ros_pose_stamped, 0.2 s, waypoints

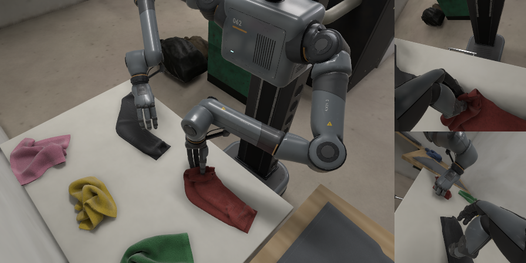R 439 -182 202, 12 21 -97, 52 82 25, 57, tips 17 10 124, 27 83 125, 6 84 125, -16 84 121. L 436 75 148, 30 42 -86, 49 70 52, 4, tips 17 -35 123, 24 -56 124, 6 -55 125, -13 -50 121. Base. Camera 840 459 953, -47 -48 -74, -71 71 0
right_pose: {position: {x: 0.4388, y: -0.1818, z: 0.2018}, orientation: {x: 0.279, y: 0.952, z: 0.121, w: 0.030}}
right_gripper: {position: 0.0572}
right_thumb: {thumb_x: 0.0168, thumb_y: 0.0101, thumb_z: 0.1236}
right_index: {index_x: 0.0269, index_y: 0.0834, index_z: 0.1251}
right_middle: {middle_x: 0.0056, middle_y: 0.0841, middle_z: 0.1248}
right_ring: {ring_x: -0.0159, ring_y: 0.0842, ring_z: 0.1210}
left_pose: {position: {x: 0.4355, y: 0.0754, z: 0.1475}, orientation: {x: 0.289, y: 0.919, z: 0.255, w: 0.082}}
left_gripper: {position: 0.0044}
left_thumb: {thumb_x: 0.0170, thumb_y: -0.0346, thumb_z: 0.1233}
left_index: {index_x: 0.0243, index_y: -0.0556, index_z: 0.1245}
left_middle: {middle_x: 0.0056, middle_y: -0.0555, middle_z: 0.1247}
left_ring: {ring_x: -0.0128, ring_y: -0.0501, ring_z: 0.1213}
base: {forward: 0.0000, left: 0.0000, turn_left: 0.000}

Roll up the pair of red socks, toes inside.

right_pose: {position: {x: 0.4390, y: -0.1815, z: 0.2019}, orientation: {x: 0.278, y: 0.952, z: 0.121, w: 0.030}}
right_gripper: {position: 0.0564}
right_thumb: {thumb_x: 0.0169, thumb_y: 0.0097, thumb_z: 0.1236}
right_index: {index_x: 0.0271, index_y: 0.0841, index_z: 0.1251}
right_ring: {ring_x: -0.0161, ring_y: 0.0847, ring_z: 0.1210}
left_pose: {position: {x: 0.4370, y: 0.0777, z: 0.1539}, orientation: {x: 0.288, y: 0.928, z: 0.224, w: 0.068}}
left_gripper: {position: 0.0000}
left_thumb: {thumb_x: 0.0189, thumb_y: -0.0488, thumb_z: 0.1189}
left_index: {index_x: 0.0233, index_y: -0.0454, index_z: 0.1213}
left_middle: {middle_x: 0.0056, middle_y: -0.0503, middle_z: 0.1224}
left_ring: {ring_x: -0.0129, ring_y: -0.0492, ring_z: 0.1211}
base: {forward: 0.0003, left: 0.0000, turn_left: 0.000}
